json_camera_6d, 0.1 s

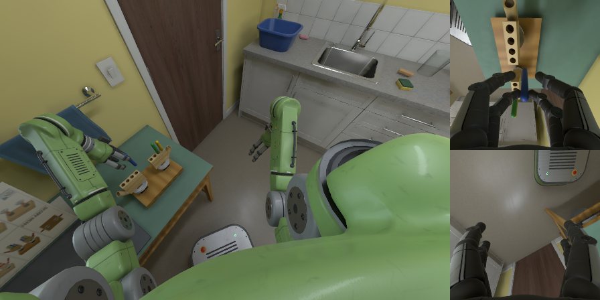R 195 7 701, 0 55 84, -93 30 -20, 126, tips 18 -74 147, 18 74 147, -18 74 147, -18 -74 147. L -432 40 630, 15 35 92, -82 -48 31, 32, tips 19 24 147, 18 -24 147, -18 -13 148, -18 13 148. Base. Camera 809, 0 -55 -84
{"right": {"position": [0.195, 0.007, 0.701], "rotation": [0.357, 0.782, -0.512, -0.934, 0.299, -0.195], "gripper": 0.126, "thumb": [0.018, -0.074, 0.147], "index": [0.018, 0.074, 0.147], "middle": [-0.018, 0.074, 0.147], "ring": [-0.018, -0.074, 0.147]}, "left": {"position": [-0.432, 0.040, 0.630], "rotation": [-0.554, 0.803, -0.220, -0.819, -0.480, 0.313], "gripper": 0.032, "thumb": [0.019, 0.024, 0.147], "index": [0.018, -0.024, 0.147], "middle": [-0.018, -0.013, 0.148], "ring": [-0.018, 0.013, 0.148]}, "base": [0.000, 0.000, 0.000]}

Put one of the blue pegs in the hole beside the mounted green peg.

{"right": {"position": [0.195, 0.007, 0.701], "rotation": [0.357, 0.782, -0.511, -0.934, 0.298, -0.196], "gripper": 0.126, "thumb": [0.018, -0.074, 0.147], "index": [0.018, 0.074, 0.147], "middle": [-0.018, 0.074, 0.147], "ring": [-0.018, -0.074, 0.147]}, "left": {"position": [-0.391, 0.010, 0.641], "rotation": [-0.547, 0.808, -0.217, -0.824, -0.476, 0.307], "gripper": 0.032, "thumb": [0.019, 0.024, 0.147], "index": [0.018, -0.024, 0.147], "middle": [-0.018, 0.000, 0.143], "ring": [-0.018, 0.001, 0.143]}, "base": [0.000, 0.000, 0.000]}
